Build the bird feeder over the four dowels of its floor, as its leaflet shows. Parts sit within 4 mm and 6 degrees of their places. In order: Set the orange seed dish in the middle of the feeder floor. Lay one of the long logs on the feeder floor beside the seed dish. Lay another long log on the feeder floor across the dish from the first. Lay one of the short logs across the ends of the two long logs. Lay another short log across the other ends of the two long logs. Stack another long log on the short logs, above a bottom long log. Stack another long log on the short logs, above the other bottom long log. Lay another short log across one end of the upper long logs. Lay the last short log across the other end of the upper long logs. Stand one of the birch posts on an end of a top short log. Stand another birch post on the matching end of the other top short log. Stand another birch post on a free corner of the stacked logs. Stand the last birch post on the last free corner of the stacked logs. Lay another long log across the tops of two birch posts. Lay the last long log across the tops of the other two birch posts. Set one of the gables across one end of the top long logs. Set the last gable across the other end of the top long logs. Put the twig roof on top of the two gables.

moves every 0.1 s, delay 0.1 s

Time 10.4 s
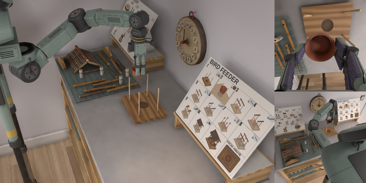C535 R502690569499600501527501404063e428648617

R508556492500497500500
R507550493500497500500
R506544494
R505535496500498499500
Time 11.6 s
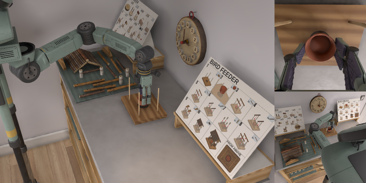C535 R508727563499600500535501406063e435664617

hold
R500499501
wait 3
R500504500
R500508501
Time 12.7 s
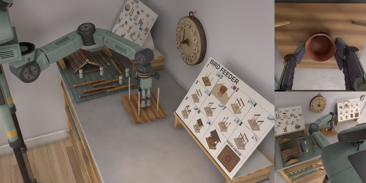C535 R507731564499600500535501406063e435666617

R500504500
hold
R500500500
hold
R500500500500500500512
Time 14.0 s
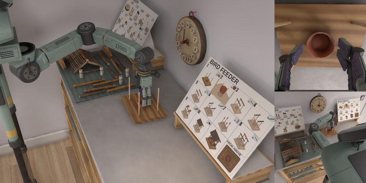C535 R507727564500600500535501406075e435665617

R494448512
R491448520500499500460
R488450527500498500460
R487452531500498500460
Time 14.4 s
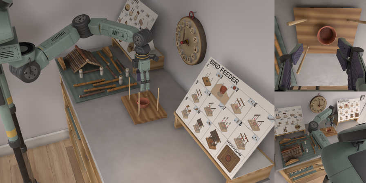C535 R505706570500600500536500407072e430655618

R484459536500498500463
R482469540500498501500
R480486546500497501500
R479506547
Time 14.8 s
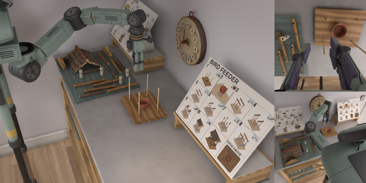C535 R498690585500600500539500408038e420647624

R482527540500498500500
R486542533
R489550526500498501500e484526521
R490550523e487526518
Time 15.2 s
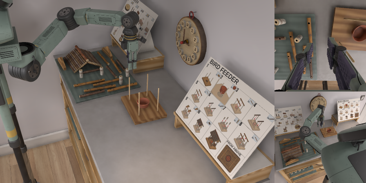C535 R491703601500600500541500409031e408652635

R491545519e488522514
R493537516501499500500e489518511
R496525511
R497516507
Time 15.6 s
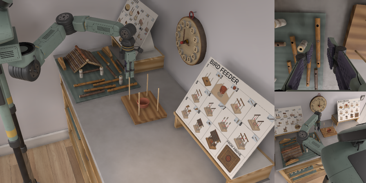C535 R487720609500600500543501410031e403661641

R499507503
hold
R500500500
hold
R500501500
R500506499
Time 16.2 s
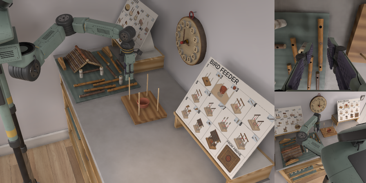C535 R487723610500600501543501410031e402663642

R500512499499500500500
R500521499
R500526500
R500526500
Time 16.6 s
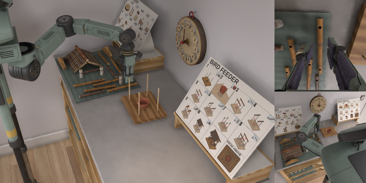C535 R487728610499600500543500410031e403666643

R500520500
R500514500
R500509500
hold
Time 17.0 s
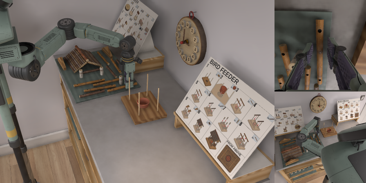C535 R487737610499600500543500410031e403670643

R500501500
R500500500500500499477
hold
hold
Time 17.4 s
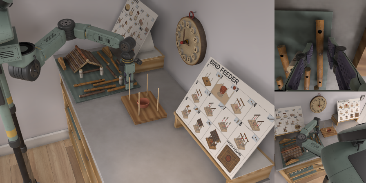C535 R487738610500600500543500410031e403671643

hold
hold
hold
hold
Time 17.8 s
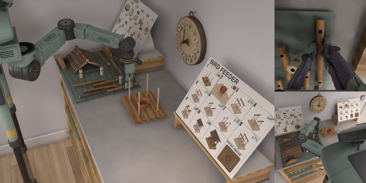C535 R487738610500600500543500410014e403671644

hold
R500492499
R500482498500502500500
R502466493500506500500
R503456487500511501500
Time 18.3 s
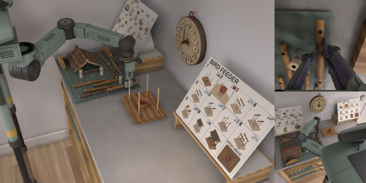C535 R487734610501600500542500409014e402669643

R504454481500515501500
R504457477500518500500
R505460476500519500500
R505460476500520500500
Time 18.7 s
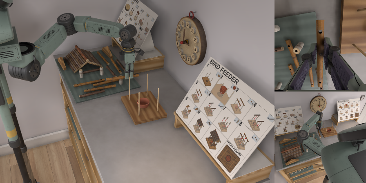C535 R488716602500600500523500403014e406661640

R505459475500520500500
R505462476500519500500
R505465475500520500500
R505471476500520500500
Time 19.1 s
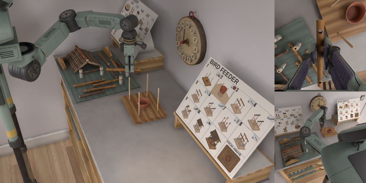C535 R490700592500600500495500400014e411654634

R505482476500519500500
R505491475500520500500
R505499476500519500500
R505502476500519500500
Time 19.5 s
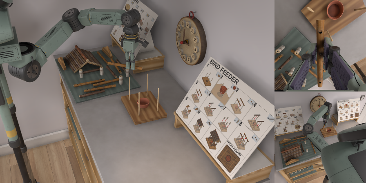C535 R492691582500600500466500406014e417651628

R505503476500520500500
R505503476500520500500
R505503475500520500500
R505503475500519500500
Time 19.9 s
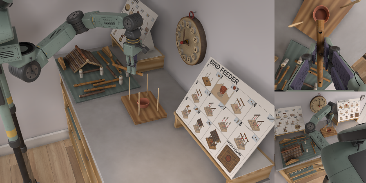C535 R494692572500600500441500419014e424652624

R505504475500519500500
R505504476500520500500
R505505476500520500500
R504506477499519500500
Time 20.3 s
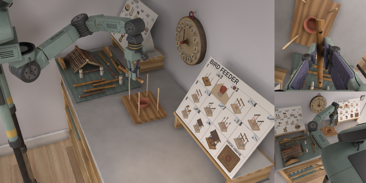C535 R497693562500600500421500439014e430654618

R504507480499516500500
R503506483500514499500
R502504488500510499500
R501503492500506500500
